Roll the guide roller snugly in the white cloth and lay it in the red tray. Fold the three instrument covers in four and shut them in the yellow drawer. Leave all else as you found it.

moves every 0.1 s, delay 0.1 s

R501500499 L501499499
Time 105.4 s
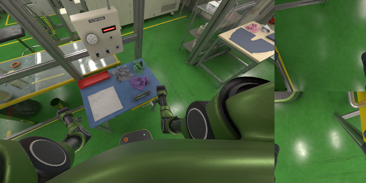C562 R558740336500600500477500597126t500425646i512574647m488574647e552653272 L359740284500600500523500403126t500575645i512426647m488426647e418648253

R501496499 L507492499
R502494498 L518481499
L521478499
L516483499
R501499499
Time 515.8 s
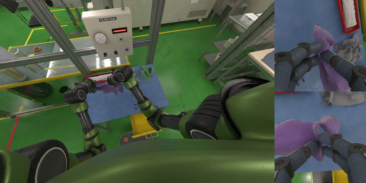C562 R460652349490591539597500524000t500491646i512505646m488508647e532650280 L421652339491592539521463591000t500509644i512494646m488497646e445654232

hold
hold
hold
hold
R497506510 L495506511
R491513521499500499500 L489512522499500500500
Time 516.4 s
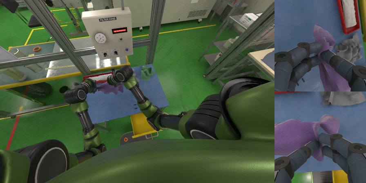C562 R460652349490591539597500524000t500491646i512505646m488508647e532650280 L421652340490592539521463591000t500509644i512494646m488497646e444654233

R486518531498500499500 L484517532498501500500
R484521534497500499500 L482520534497501500500
R484521535 L482520535497500500500
R484520533498501499500 L483520534498500500500
R485520531498501499500 L485519532498500500500
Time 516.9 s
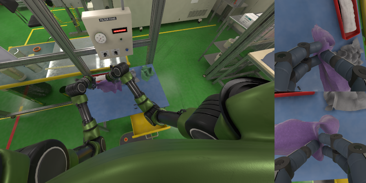C562 R453660362491593536597500524000t500491646i512505646m488508647e526646287 L414660353491593536521467592000t500509644i512494646m488497646e441653244

R487520528 L486519529498500500500
R489522524497500500500 L488520524498500499500
R492523519497500500500 L491522519497500499500
R495524511497500500500 L494524511497500499500
R498525505497500499500 L498525505496500500500
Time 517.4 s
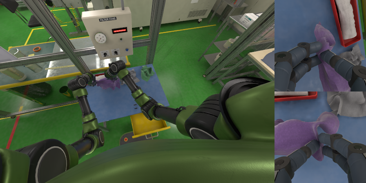C562 R448669372492594532597500524000t500491646i512505646m488508647e522642294 L409669363492594532521470593000t500509644i512494646m488497646e437652252

R501526499497500499500 L500526498497500500500
R503527496496500499500 L502526495497500499500
R504527493496500499500 L502527493496500499500
R504527492496500499500 L502526492496500499500
R504526490496500499500 L503525490496500499500
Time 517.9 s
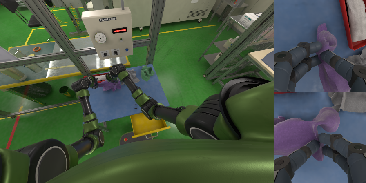C562 R448682370494596526597500524000t500491646i512505646m488508647e523642294 L409682361494596526521475595000t500509644i512494646m488497646e438652251

R504525488 L504524488497500499500
R505523486497500500500 L504523485497500499500
R505522483497500500500 L504522483497500500500
R505521482497500499500 L504520482497500500500
R505521481497500499500 L505521482497500500500
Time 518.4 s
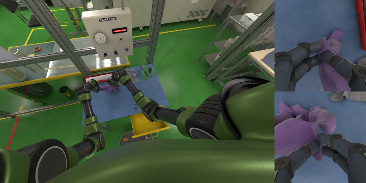C562 R449691365495597522597500523000t500491646i512505646m488508647e525644290 L410691356495597522520479596000t500509644i512494646m488497646e440653246

R505521482497500499500 L505521482497500499500
R506521482497500499500 L505521482497500499500
R506521482497500499500 L505521481497500499500
R506521482 L505520481497500500500
R506522481497500500500 L505521481497500500500
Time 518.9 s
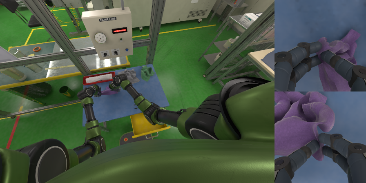C562 R451701357496598518597500523000t500491646i512505646m488508647e528647286 L412701347496598518520484597000t500509644i512494646m488497646e442654240

R506521481497500500500 L505520482497500500500
R505520481497500499500 L505521481497500499500
R505520481497500499500 L505520481497500499500
R505519480497499499500 L505519479497500499500
R506518478497499499500 L505517478497500499500
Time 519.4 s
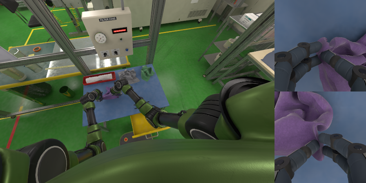C562 R453709350497599514597500523000t500491646i512505646m488508647e530649282 L414709341497599514520487597000t500509644i512494646m488497646e444654235

R507516477497500499500 L506516477497500499500
R507515477496500499500 L506515477496500499500
R507514477496500499500 L506515477
R507515476496500499500 L506514476496500500500
R507515476497500499500 L506514476496500500500
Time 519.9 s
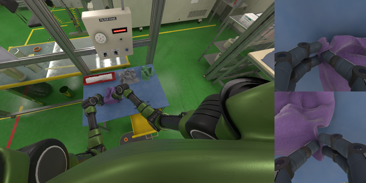C562 R455715341498600509597500523000t500491646i512505646m488508647e533650278 L416715331498600509520491598000t500509644i512494646m488497646e446654229

R507515476497500499500 L506514476496500499500
R506513477497500500500 L506514476496500499500
R506513477496500500500 L505513477497500499500
R506512477 L505511478497500499500
R506510478497500499500 L505510479
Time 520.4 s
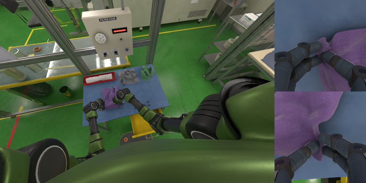C562 R458721331499600504597500523000t500491646i512505646m488508647e537652273 L418721322499600504520496598000t500509644i512494646m488497646e448654223

R506509479 L506509479498500500500
R506508480498500499500 L506508479498500500500
R506507480498500499500 L505507480498500500500
R506507481 L505506481498500500500
R504504486 L503504487
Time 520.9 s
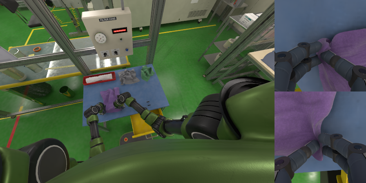C562 R460725323500600501597499523000t500491646i512505646m488508647e540653269 L420725314500600501520499598000t500509644i512494646m488497646e451653218

R503502493499499500500 L502502492499500500500
hold
R501500500
hold
R501500499
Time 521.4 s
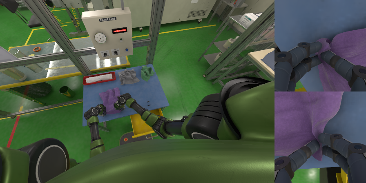C562 R460726321500600500597500524000t500491646i512505646m488508647e540653269 L421725312500600500520500598000t500509644i512494646m488497646e451652216

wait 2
R501501499 L500502499
R501504499 L500504499
R501505499 L500506499
R501506500 L500506500
L500505500
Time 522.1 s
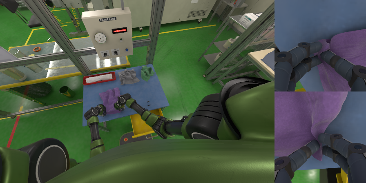C562 R460727321500600500597500524000t500491646i512505646m488508647e540653269 L421727312500600500520500598000t500509644i512495646m488497646e451653217

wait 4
R501500499 L500501499
R501501499
hold
hold
R501501499
hold
hold
Rt500525485i500484491m500481490 L500501498t500481489i500514492m500514491
R503501500t500507494i500500497m500497496 L500501497t500497497i500499498m500498498
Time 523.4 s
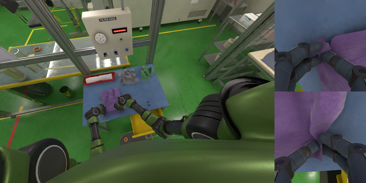C562 R460728321500600500597500524000t500491646i512506646m488508647e540653269 L421727312500600500520500598000t500509644i512495646m488497646e451653217

R504501500t500485499i500518500m500515499 L500501495t500516501i500481501m500479501
R505501500t500478500i500524501m500523500 L499500495t500523502i500475501m500474501
R505500500t500475501i500525501m500524501 L499499495t500525502i500474501m500473501
R505500500t500482500i500514500m500514500 L500499495t500513501i500486500m500485500
R505500500t500488500i500505500m500505500 L500499495i500495500m500494500
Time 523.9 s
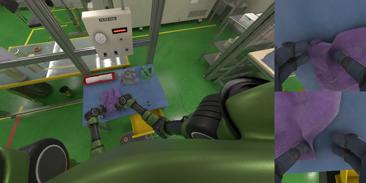C562 R462728321500600500597500524047t500467645i512530646m488531646e541653269 L420727310500600500520500598046t500532645i512468646m488469646e452652216

R504500500 L500500495
R504500500t500496500 L500500495t500499500i500501500
R504500500t500499500 L500500495
R504500501 L500500495
R504500501t500502500 L500501495
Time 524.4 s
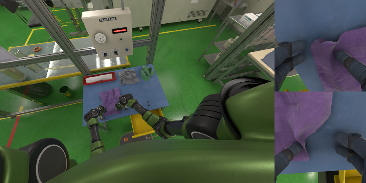C562 R463728322500600500597500524051t500463645i512530647m488531646e542653268 L420728308500600500520500598046t500532645i512469646m488469646e453652215

R505500501t500503500 L500501495
R505501500t500504500 L500501496
R505501500t500505500 L499501496
R505501500 L499501495
Rt500504501
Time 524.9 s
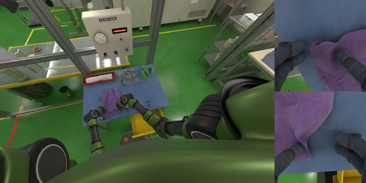C562 R465728322500600500597500524047t500467645i512530647m488531646e542653268 L420728307500600500520500598046t500532645i512469646m488469646e454652214

R503501500 L500501497
Rt500503501 L501501498
R502501499
hold
Rt500501500
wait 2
R501496499500501499500t500500499 L500496499
R500491499 L500490499499500500500
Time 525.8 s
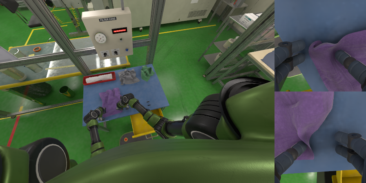C562 R465728323500600500597500524044t500470646i512530647m488531646e543653268 L420728306500600501520499598046t500532645i512469646m488469646e454652214

R499486499t500499499 L500485500
R499484500t500499500 L500483501
R498484501 L500483503499504499500
R498484504 L500484505499508499500
R496484507 L498483510500513500500
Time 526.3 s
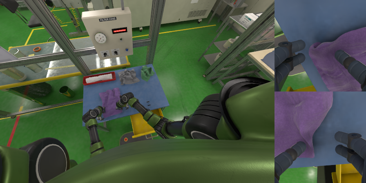C562 R465722323501600500597499523045t500469645i512530647m488531646e543653267 L419722307500600499523501597045t500532645i512469646m488469646e454652214

R496484510 L498484512500516500500
R495483511 L497483514500518500500
R495483511 L497484514500518500500
R495483511 L497483515500518500500
R495484511 L497483515500518500500
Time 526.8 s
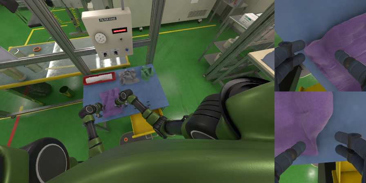C562 R463716327501600500597499523045t500469645i512530647m488531646e540653270 L418716312500600499544501590045t500532645i512469646m488469646e451653221

R495484512 L497483515500519500500
R495483512 L497483515500519500500
R495483512 L497484515500519500500
R495484511 L498485514500518500500
R496489507 L499489510
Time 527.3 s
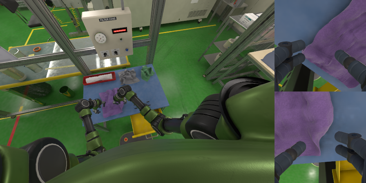C562 R461709332501600500597499523045t500469645i512530647m488531646e537652274 L417709319500600499566501575045t500532645i512469646m488469646e446654230

R499494503 L500493505500507500500
hold
hold
hold
hold
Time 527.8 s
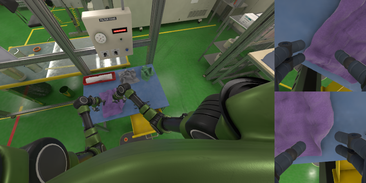C562 R460707334501600500597499523045t500469645i512530647m488531646e536652275 L417707321500600499573501569045t500532645i512469646m488469646e445654232

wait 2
L501500499
L502500499
hold
R501499500
hold
